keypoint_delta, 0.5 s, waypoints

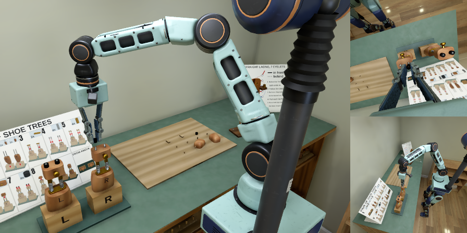R -246 494 786, 0 100 -1, -79 0 -61, 14. Base. Camera 811, 1 47 88, 100 -3 0

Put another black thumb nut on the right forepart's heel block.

R500513500489500492511500508 B500500500
